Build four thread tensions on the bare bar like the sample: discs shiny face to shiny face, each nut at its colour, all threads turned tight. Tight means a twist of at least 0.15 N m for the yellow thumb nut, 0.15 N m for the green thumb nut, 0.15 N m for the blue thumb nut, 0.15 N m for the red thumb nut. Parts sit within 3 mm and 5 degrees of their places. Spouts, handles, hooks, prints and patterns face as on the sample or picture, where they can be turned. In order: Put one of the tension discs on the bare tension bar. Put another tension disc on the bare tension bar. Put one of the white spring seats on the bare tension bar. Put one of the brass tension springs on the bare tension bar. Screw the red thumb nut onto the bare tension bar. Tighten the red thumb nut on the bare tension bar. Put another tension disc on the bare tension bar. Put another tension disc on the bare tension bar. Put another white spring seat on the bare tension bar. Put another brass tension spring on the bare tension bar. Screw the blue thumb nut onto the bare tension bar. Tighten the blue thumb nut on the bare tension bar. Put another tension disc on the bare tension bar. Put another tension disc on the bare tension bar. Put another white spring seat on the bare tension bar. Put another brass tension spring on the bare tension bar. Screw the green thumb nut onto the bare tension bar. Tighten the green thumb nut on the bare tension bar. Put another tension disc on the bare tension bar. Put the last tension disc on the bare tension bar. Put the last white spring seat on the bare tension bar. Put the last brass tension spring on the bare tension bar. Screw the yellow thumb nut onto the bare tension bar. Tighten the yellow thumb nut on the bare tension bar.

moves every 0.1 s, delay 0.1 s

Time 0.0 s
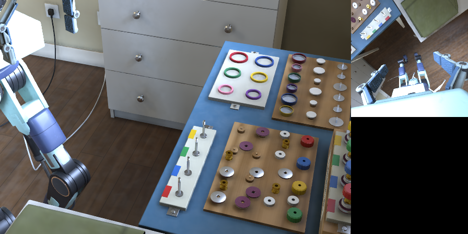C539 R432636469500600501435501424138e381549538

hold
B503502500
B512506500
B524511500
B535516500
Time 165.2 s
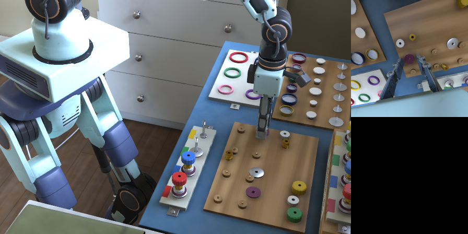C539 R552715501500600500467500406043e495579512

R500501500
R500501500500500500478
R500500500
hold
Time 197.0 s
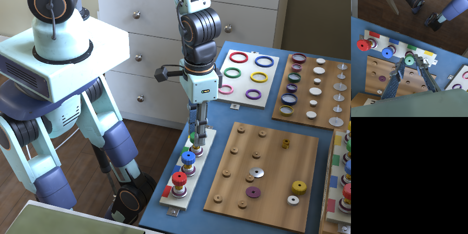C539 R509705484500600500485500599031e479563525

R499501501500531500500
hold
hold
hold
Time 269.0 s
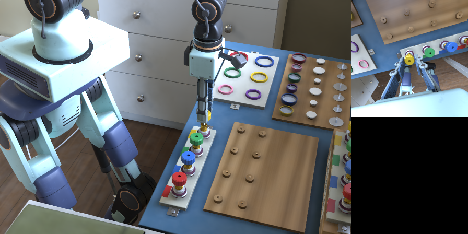C539 R515701500500600500467500406031e467558514

R500505500
R500505500
R500505500
R500506500
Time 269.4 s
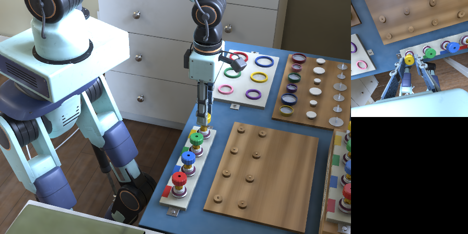C539 R515703500500600500467500406031e469559514

R500506500
R500504500
hold
hold
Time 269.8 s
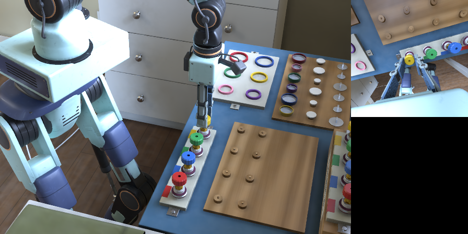C539 R515705500500600500467500406031e471560513

R500502500500514500500
R500502500500529500500
R500502500500541500500
R500502500500550500500
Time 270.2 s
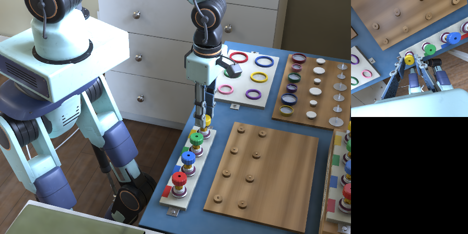C539 R515705500500600500441500419031e471560515

R500502501500554500500
R500502501500555500500
R500502501500555500500
R500502501500555500500
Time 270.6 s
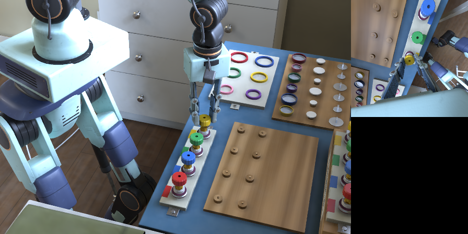C539 R515704500500600500401500486031e473560521

R500502501501555499500
R500502501500555499500
R500502501500555500500
R500502501500554500500
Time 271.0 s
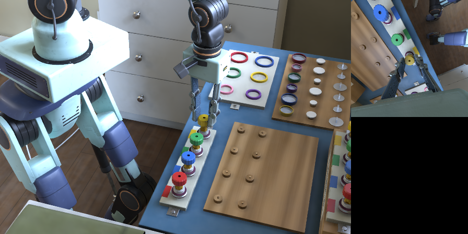C539 R515704500500600500423500563031e475561527

R500502501500555500500
R500502501500555500500
R500503501500555500500
R500503501500552500500
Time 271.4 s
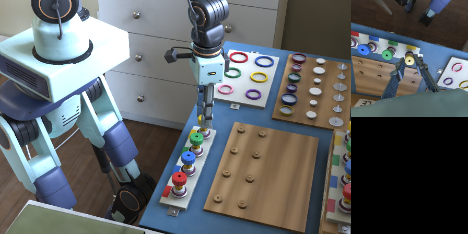C539 R515704500500600500494500600031e478562535

R500503501500531500500
R500503501500512500500
hold
hold
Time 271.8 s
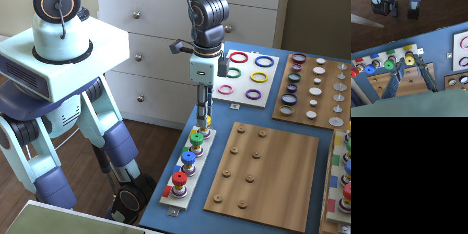C539 R515704500500600500533500595031e480564540

R500500500
hold
hold
hold
R500501500500497500510
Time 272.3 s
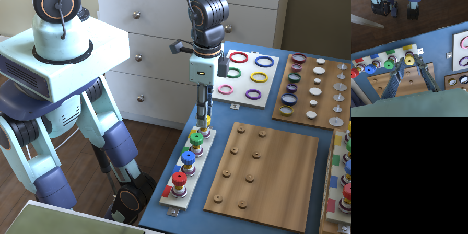C539 R515704500500600500533500595031e480564540

R500502501500492500509
R500502501500480500500
R500501500500468500500
R500500499500457500500
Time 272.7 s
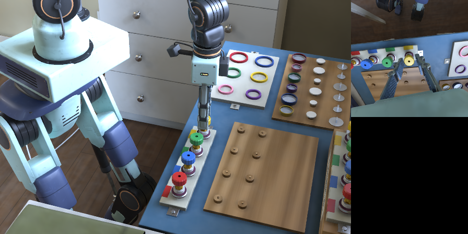C539 R515705501500600500511500599040e479564538

R500500500500451500500
R501500500500448500500
R500500500500447500500
R500500500500446500500
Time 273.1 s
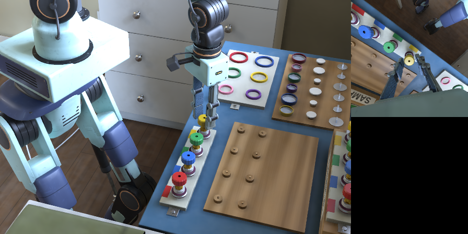C539 R515705500500600500440500580040e477562531

R500499499500446500500
R500499500500448500500
R500500500500447500500
R500500500500447500500
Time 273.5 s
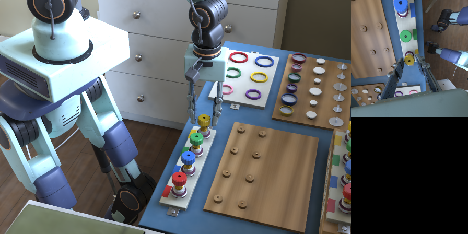C539 R514705500500600500401500511040e475560524

R500500500500447500500
R500500500500447500500
R500500500500447500500
R501500500500448500500
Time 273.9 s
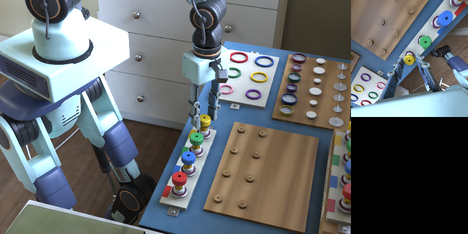C539 R514705500500600500424500435040e472560518

R501500500500447500500
R500500499500447500500
R500500500500447500500
R500500500499447500500
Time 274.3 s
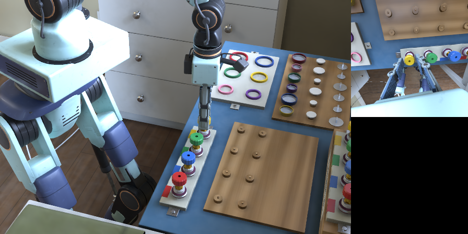C539 R515705500500600500494500400040e470560511

R500500500499446500500
R500500500500447500500
R500500500500447500500
R500500500500448500500
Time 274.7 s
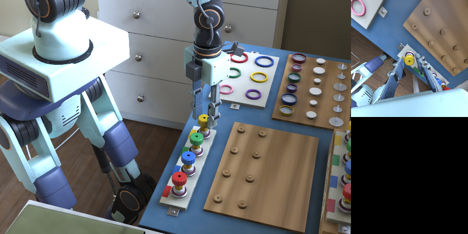C539 R515705500500600500569500428040e468561505

R500500500500447500500
R500500499500447500500
R500500500499448500500
R500500500499447500500
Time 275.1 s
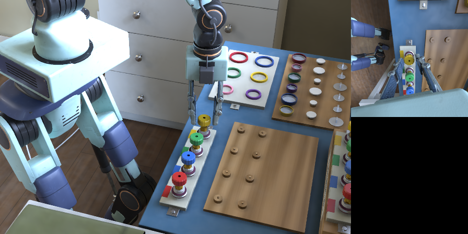C539 R515705500500600500600500501040e466562498

R500500500500447500500
R500500499500447500500
R500500500500448500500
R500500501500456500500
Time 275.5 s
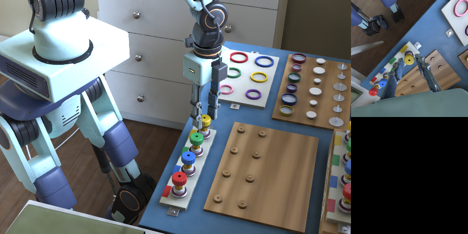C539 R515705500500600500568500573040e463565490

R500500500500468500481
R500500500500484500500
R500500500500500500500
R500501500500515500500
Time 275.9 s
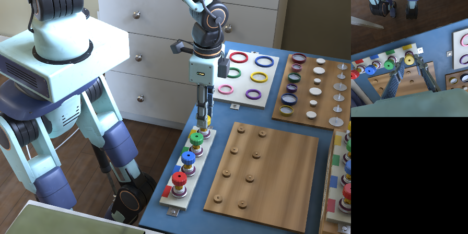C539 R515705500500600500536500593031e461567485

R500501500500528500500
R500501500500540500500
R500501500500549500500
R500501500501552500500
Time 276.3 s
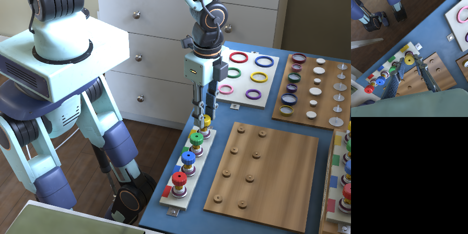C539 R514705500500600500575500566031e463565489

R500501501501552500500
R500501501500552500500
R500501501500553500500
R501501501500552500500
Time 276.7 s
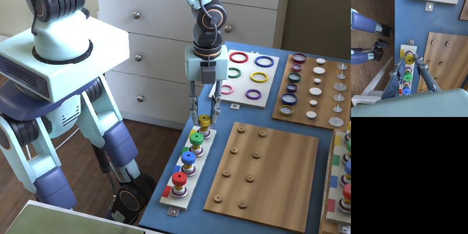C539 R514705500500600500600500492031e465562497

R501501501500551500500
R501501501501552499500
R501501501501552499500
R501501501500552500500
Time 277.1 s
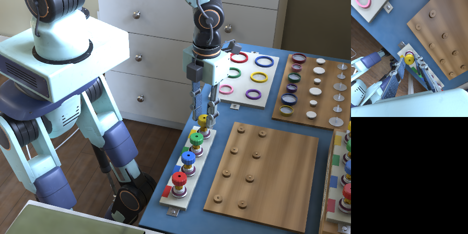C539 R514705500500600500564500423031e467561504

R501501501500553500500
R502501501500552500500
R502502500500552500500
R501502500501553499500
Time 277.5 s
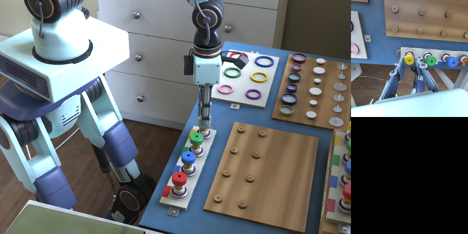C539 R514705500499600500490500401031e470560511

R501502500501552499500
R501502500500552500500
R501502500500552500500
R501502500500553500500
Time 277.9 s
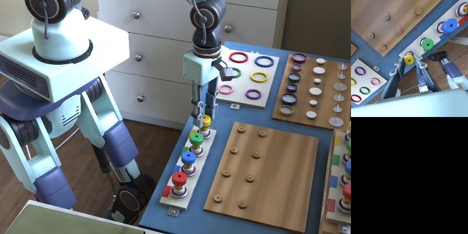C539 R514705501500600500422500438031e472560517

R501502499500552500500
R500502499501552500500
R500502499500553500500
R500502499500552500500
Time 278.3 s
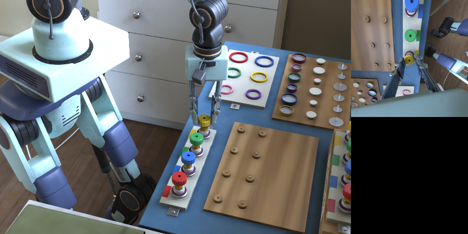C539 R515705501500600501401500513031e474560523

R500502499500552500500
R499502500500552500500
R499502500499552500500
R499502500500552501500
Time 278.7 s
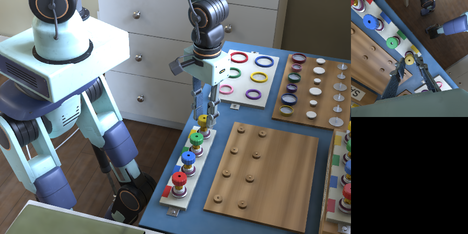C539 R515705500501600500440500580031e476561529

R499502500500553501500
R498502500500553501500
R498503500500548501500
R498502501500530501500
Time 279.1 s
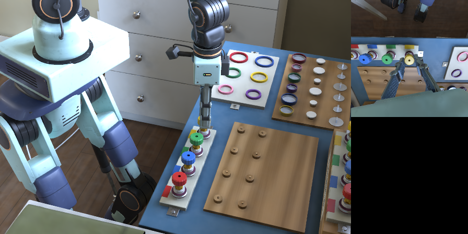C539 R515705500501600500515500599031e479563537

R498502501500510500500
hold
hold
R500500500500500500500
